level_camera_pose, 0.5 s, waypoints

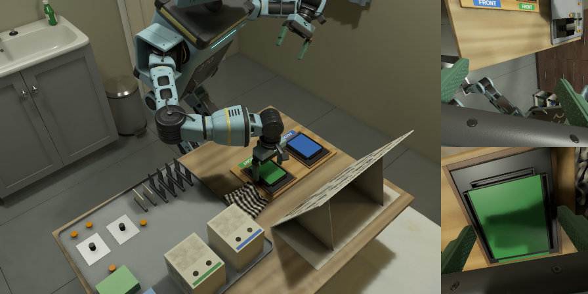R 127 984 904, 0 100 0, -77 0 -64, 104. L 239 765 1324, -42 68 -60, -75 -63 -18, 110. Base. Camera 1029, -3 69 72, 100 4 0
R532746476500600500423500436104 L560691581458568440425437482110 B500500500

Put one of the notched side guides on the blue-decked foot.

R510732478500600499423500436064
